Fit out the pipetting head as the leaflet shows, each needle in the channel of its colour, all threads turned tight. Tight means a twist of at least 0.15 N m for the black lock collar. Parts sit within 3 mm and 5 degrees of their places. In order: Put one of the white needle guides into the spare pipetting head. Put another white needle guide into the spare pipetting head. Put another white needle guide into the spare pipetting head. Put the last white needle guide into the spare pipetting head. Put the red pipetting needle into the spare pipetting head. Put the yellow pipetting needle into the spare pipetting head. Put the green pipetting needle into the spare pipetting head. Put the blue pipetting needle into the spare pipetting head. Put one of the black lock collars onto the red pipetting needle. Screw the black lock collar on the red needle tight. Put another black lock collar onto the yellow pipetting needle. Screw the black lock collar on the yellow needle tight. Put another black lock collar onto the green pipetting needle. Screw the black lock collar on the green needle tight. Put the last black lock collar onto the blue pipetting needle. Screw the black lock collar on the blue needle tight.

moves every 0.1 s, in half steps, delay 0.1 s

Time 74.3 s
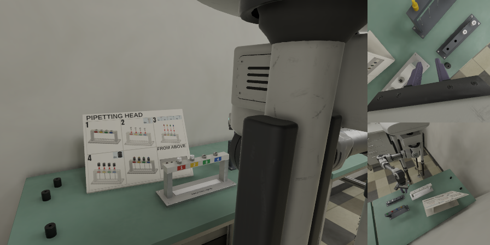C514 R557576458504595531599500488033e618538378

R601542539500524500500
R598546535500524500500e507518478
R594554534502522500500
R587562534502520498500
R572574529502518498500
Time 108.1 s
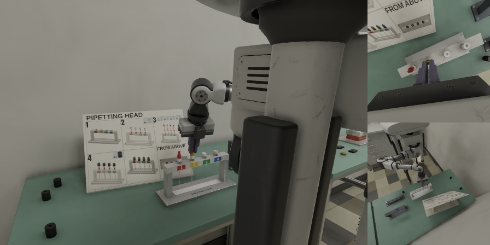C514 R506574437491595531595500530006e600525404

hold
hold
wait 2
R500476500
R505452505500502500500
R523434521500506502500
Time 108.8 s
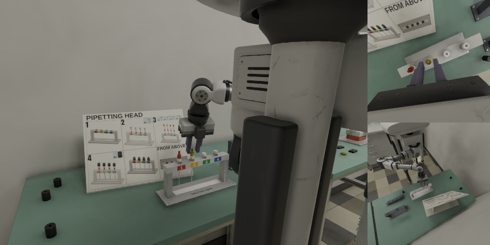C514 R506573437491595531595500530024e600524403

R546432543500510500500
R566444559500514500500e527484465
R577460569500516500500e527492465
R583476576500518500500e526498468
R585484579502518500500e521502473
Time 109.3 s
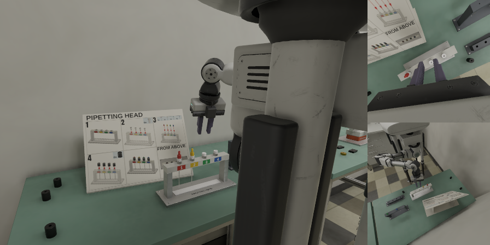C514 R518559448493594532598500521024e605520397

R587492579502518500500e518506478
R587498579502520500500e513510485
R585502577500520500500e508510492
R585506579502518500500e505506495
R585510577502518500500
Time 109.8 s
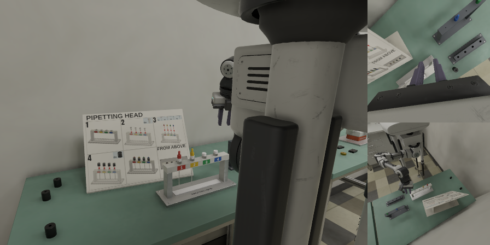C514 R540557468498594533600500504024e609522392

R585514577502518500500
R585516577502518500500e494512512
R585520577502518500500e491512516
R583524576502520500500e488510519
R583530576502518500500e485512524
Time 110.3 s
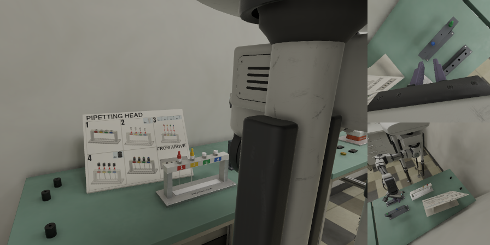C514 R562560488504594533599500489024e608525394

R581536576502518500500e481516527
R578542573502518500500e478520531
R565552563502514500500e479524527
R552558550502512500500
R531556530
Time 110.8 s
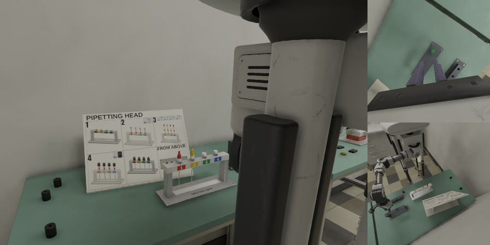C514 R583570506508594533596500474024e603529401

R509544514
R498526502502500500500
R498508500
hold
hold
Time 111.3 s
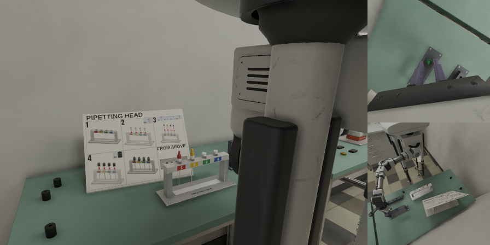C514 R587580510510594533596501471024e602534403

R498500500500500500476
hold
hold
hold
hold
hold
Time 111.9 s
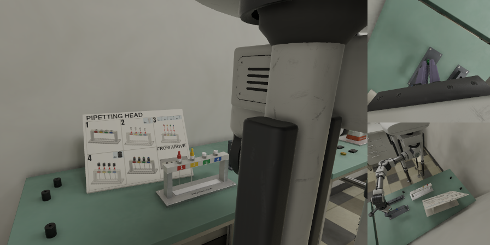C514 R586580510510594533596501471006e602534403

R500496500
R500476500
R500448500
R500416498
R500394498e488442503
R498384500e481434506
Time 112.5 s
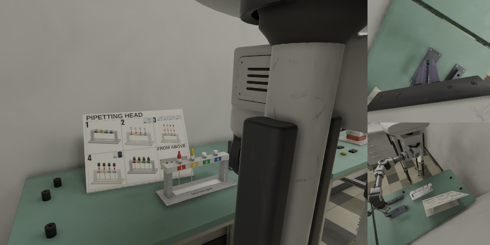C514 R587570510510594533596501471005e601530403

R498384500e477438507
R498400498e477448507
R495418495
R477442479500496500500
R458460458500490500500
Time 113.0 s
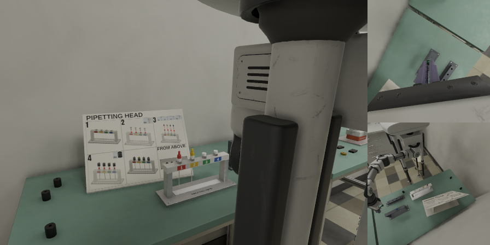C514 R586544509510594533596501470005e596515405

R437474438500486500500e529488465
R422480425500484500500e531488462
R416488418498484500500e529492463
R413494415498484500500e524498470
R414498417498482500500e521498473
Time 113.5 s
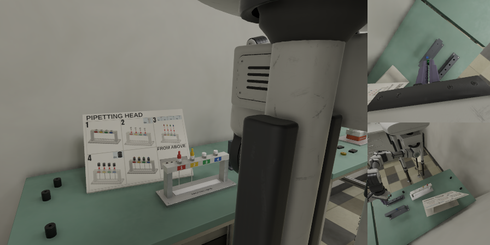C514 R570536494506594535598500481005e603512397

R412502417498482500500e516498478
R414504417498482500500e511498483
R413506415498484500500e508500488
R413506415498484500500e505498493
R412508417498482500500e502496498
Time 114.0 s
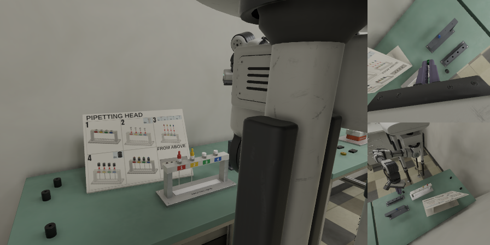C514 R548536473501594535600500496005e606512391

R412512417498482500500e497494503
R412516417498482500500e492496510
R416520418498484500500e489498515
R422526425498484500500e487500517
R440530442500488502500e487502515
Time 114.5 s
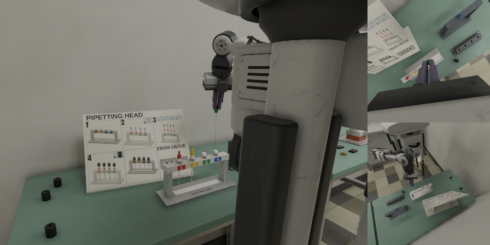C514 R528538454497594534600499510005e605510392

R461530462498492502500e494508512
R480520482
hold
R498502500500500500500
hold
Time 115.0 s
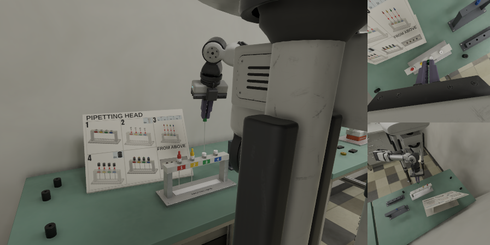C514 R517544443494594533599501517005e604511395

R502500500
R502504502
R502508502
R502510502
R502510502
R500510500
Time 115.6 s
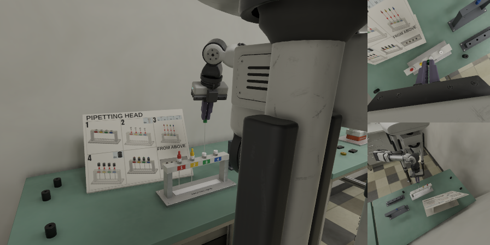C514 R517546443494594534599501517005e604512395

R500512500
R500512500
R500510500
R500506500
hold
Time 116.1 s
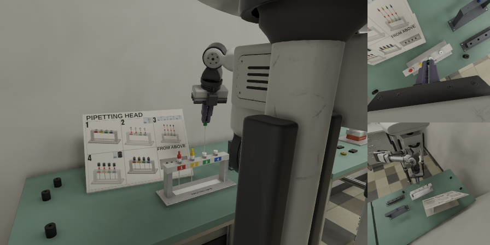C514 R517548443494594534599500517005e604513395

hold
hold
R500516500
R500536500e504512499
R500550500e506516499
R500554498
